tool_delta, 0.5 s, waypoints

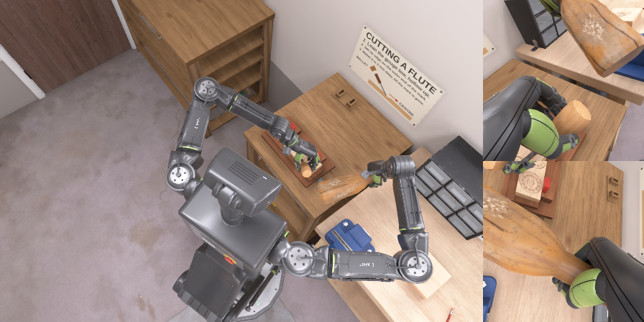R 456 1213 455, 11 93 -36, -16 38 91, 0, tips 15 46 120, 22 48 125, 4 44 123, -12 47 122, -28 49 109. L 227 1279 552, 5 92 -39, -100 5 -1, 32, tips 15 -21 125, 20 -68 126, 4 -67 125, -13 -63 122, -27 -62 109. Base. Camera 2278, -2 91 42, 100 2 0

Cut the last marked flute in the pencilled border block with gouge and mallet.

R548465505504523496500t510532481i495462473m501490494r500500500l500500500 L496502504501501497485t501461486i500523492m501511496r501505498l500499500 B500500500
